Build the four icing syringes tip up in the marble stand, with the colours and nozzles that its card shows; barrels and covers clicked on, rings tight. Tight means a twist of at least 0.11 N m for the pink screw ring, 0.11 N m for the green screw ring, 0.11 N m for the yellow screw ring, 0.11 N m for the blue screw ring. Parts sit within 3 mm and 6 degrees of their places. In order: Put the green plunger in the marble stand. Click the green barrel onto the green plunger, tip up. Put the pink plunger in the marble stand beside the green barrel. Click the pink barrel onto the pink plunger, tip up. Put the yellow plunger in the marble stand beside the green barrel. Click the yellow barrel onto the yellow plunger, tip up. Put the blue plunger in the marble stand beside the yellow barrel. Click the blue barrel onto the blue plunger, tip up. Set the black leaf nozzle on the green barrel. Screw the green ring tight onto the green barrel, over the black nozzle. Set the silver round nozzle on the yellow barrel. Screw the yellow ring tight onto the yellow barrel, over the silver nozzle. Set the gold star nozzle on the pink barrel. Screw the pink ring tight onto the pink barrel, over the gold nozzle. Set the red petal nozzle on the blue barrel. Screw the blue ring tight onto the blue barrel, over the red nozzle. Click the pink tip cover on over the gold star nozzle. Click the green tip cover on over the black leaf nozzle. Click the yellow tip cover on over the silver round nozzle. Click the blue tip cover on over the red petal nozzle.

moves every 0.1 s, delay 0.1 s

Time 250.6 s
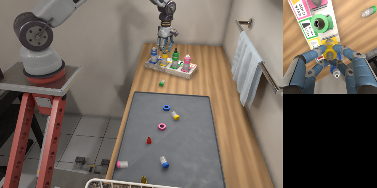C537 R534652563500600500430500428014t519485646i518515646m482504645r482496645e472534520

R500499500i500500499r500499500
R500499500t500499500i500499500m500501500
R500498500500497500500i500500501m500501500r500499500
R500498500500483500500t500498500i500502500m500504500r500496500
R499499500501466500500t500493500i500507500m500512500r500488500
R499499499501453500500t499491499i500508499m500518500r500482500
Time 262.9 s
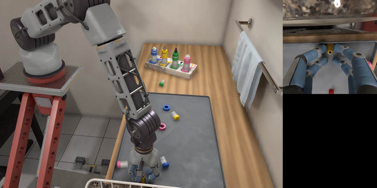C537 R502680370500600499401500513016t518485647i518517647m482513647r482488647e464538404

Rm500495500r500506500
Rm500495500r500505500
Rt500504499i500495499m500496498r500504498
Rt500509497i500489496m500490495r500510495
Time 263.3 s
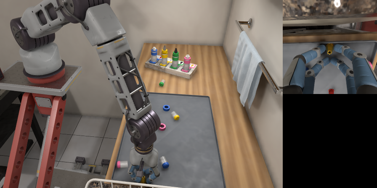C537 R502680370500600499401500513018t518483647i518517647m482508647r482493647e464538404

Rt500513495i500483493m500485491r500516491
Ri500483493m500484492
hold
hold
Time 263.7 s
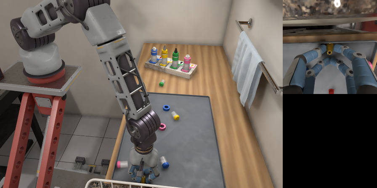C537 R502680370500600499401500513014t518486646i518515646m482506646r482495646e464538404

R501494503
R503487508
R508481523500497500500
R513479539500495500500
R518480552500493500500
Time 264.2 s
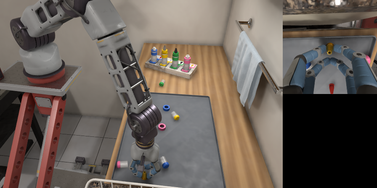C537 R504676374500600499401500512014t518486646i518515646m482506646r482495646e464534407

R521484557500491500500
R522487560501489500500
R521489561501489500500
R521489561500489500500
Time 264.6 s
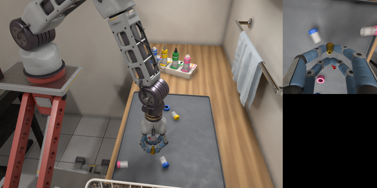C537 R512668397500600499400500499014t518486646i518515646m482506646r482495646e469526423

R521489561500488500500
R521489561501487500500
R521489561501487500500
R521489561500487500500
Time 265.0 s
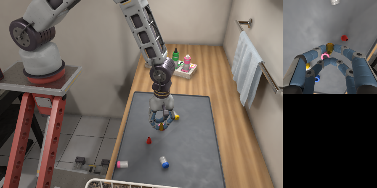C537 R520664423500600499402500482014t518486646i518515646m482506646r482495646e474521439

R521489561500486500500
R521489560501486500500
R521489560501486500500
R522489561501486500500
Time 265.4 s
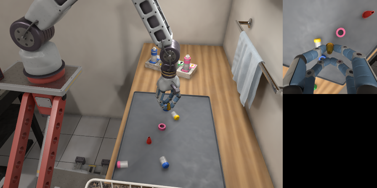C537 R529659448500600499407500463014t518486646i518515646m482506646r482495646e476519456

R521489562500486500500
R521490561500486500500
R521489560501486500500
R521489560501486500500
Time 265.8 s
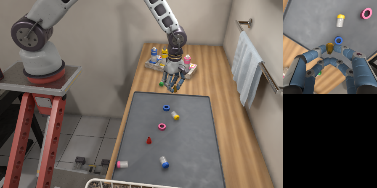C537 R537655474500600499417500445014t518486646i518515646m482506646r482495646e478520472

R521489561501487500500
R521490561500487500500
R521489561500487499500
R521489561501488499500
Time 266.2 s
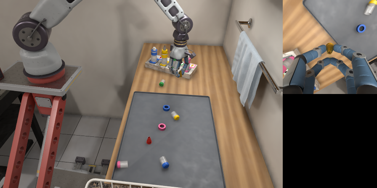C537 R546650499500600499429499429014t518486646i518515646m482506646r482495646e479523486

R521490561501489500500
R521490560501490500500
R521491560501490500500
R519493556500491500500
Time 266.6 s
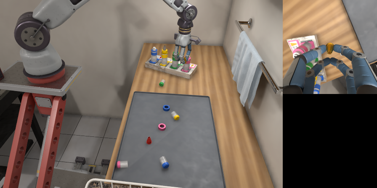C537 R555646525500600499442500419014t518486646i518515646m482506646r482495646e481531499

R517498549500493500500
R511502533
R506506518501498499500
R502504507
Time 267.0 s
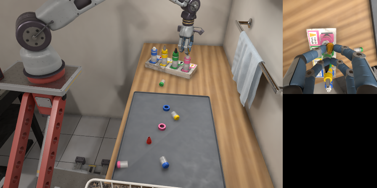C537 R562644545500600499450499413014t518486646i518515646m482506646r482495646e483544509

R501502502
hold
hold
R501504500501500499500
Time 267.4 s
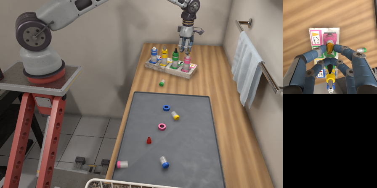C537 R562645547501600500451500413014t518486646i518515646m482506646r482495646e484545510

R501508500501500498500
R500509499
R500508500
R500507500
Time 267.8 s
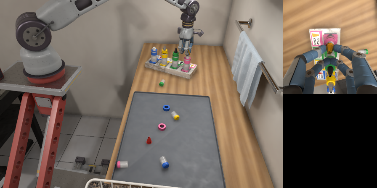C537 R562648547503600501451502413014t518486646i518515646m482506646r482495646e484546510

R500505500
hold
R500501500
hold
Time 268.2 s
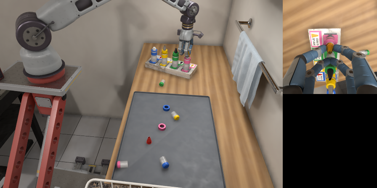C537 R562650547503600501451502413014t518486646i518515646m482506646r482495646e484547510

hold
Rt500506498i500492498m500492497r500508497
Rt500499500i500499500m500499500r500501500
Ri500501500m500501500r500499500
hold
Rt500500499i500501499m500501499r500499499
Rt500499500i500501500
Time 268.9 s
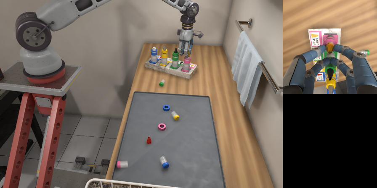C537 R562650547503600501451502413017t518484647i518517646m482508646r482493646e484547510

Rt500495500i500505500m500505500r500495500
Rt500491500i500509500m500512500r500488500
R500495500t500489500i500511500m500517501r500483501
R500489500t500490500i500511500m500516500r500483500
R499475496t500495500i500507500m500511500r500488500
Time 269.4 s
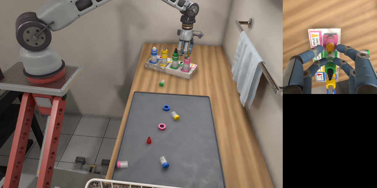C537 R562649547503600501451502413034t518475646i518525646m482518646r482483646e484546510

R497462490i500503500m500506500
R492460475500495500500t500501500i500499500
R487471460500488500500i500498500
R483488448500481500500
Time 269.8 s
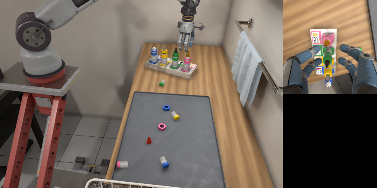C537 R561636542503600501453502412045t518470646i518531646m482528646r482471646e480536506

R481504444500476501500
R481514443499472501500
R482517444499470500500
R482517446499469500500
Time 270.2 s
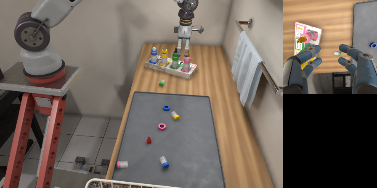C537 R554636519502600502484502401042t518471646i518530646m482529646r482471646e477523494

R483517447499468500500
R483517449499468501500
R483516450499468501500
R484516451500468500500
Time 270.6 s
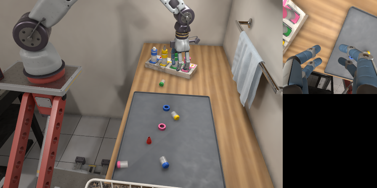C537 R546643497501600502529501404042t518471646i518530646m482529646r482471646e476519483

R484516451500467500500
R484516451499467500500
R483516451499468500500
R483516451499468500500
